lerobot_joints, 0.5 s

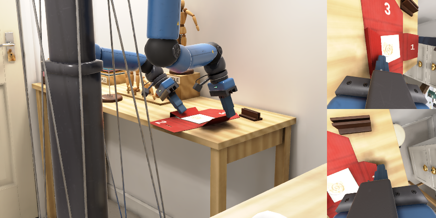R joints -3 -15 103 -17 -81 28, 367 -263 51, 14 -28 -95, -41 -89 20, 0. L joints -23 -4 82 40 -61 -21, 387 -49 31, 9 -65 -75, -51 -68 53, 0. Torso joints 805. Base. Camera -1030 -946 470, 80 55 -25, 57 -82 -2
{"right_j1.pos": -3.4, "right_j2.pos": -15.3, "right_j3.pos": 103.4, "right_j4.pos": -17.1, "right_j5.pos": -81.1, "right_j6.pos": 28.0, "right_grip.pos": 0, "left_j1.pos": -22.7, "left_j2.pos": -4.2, "left_j3.pos": 81.6, "left_j4.pos": 40.4, "left_j5.pos": -60.8, "left_j6.pos": -21.1, "left_grip.pos": 0, "t1.pos": 805.2, "forward.pos": 0.0, "left.pos": 0.0, "turn_left.pos": 0.0}

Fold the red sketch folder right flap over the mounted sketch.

{"right_j1.pos": -5.0, "right_j2.pos": -9.5, "right_j3.pos": 100.0, "right_j4.pos": -17.0, "right_j5.pos": -92.3, "right_j6.pos": 29.0, "right_grip.pos": 0, "left_j1.pos": -22.9, "left_j2.pos": -3.9, "left_j3.pos": 80.5, "left_j4.pos": 40.3, "left_j5.pos": -60.2, "left_j6.pos": -21.3, "left_grip.pos": 0, "t1.pos": 804.7, "forward.pos": -0.1, "left.pos": -0.1, "turn_left.pos": 0.0}
